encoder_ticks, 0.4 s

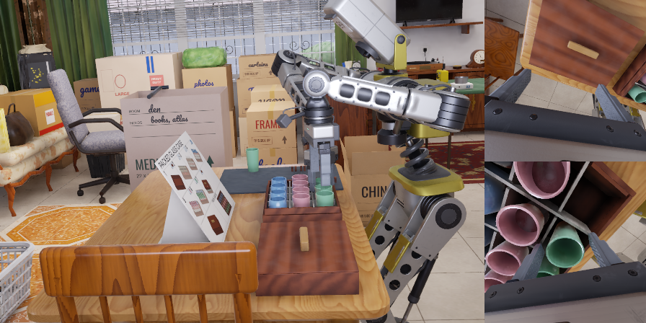R joints 111 2 -120 120 -84 55 -15, 270 12 842, 0 0 -100, -82 -57 0, 76. L joints 123 82 -107 97 -84 105 -166, 377 460 1012, 0 0 -100, -3 -100 0, 110. Torso joints 362. Base. Camera 642 1634 1354, -7 -97 -25, -99 9 -6
3313,2076,683,3412,1097,2676,1872,76,3450,2980,827,3154,1096,3242,158,110,362,0,0,2048

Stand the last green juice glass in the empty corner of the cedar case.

3358,2126,731,3435,1160,2718,1831,76,3450,2980,827,3154,1097,3242,158,110,362,0,0,2048
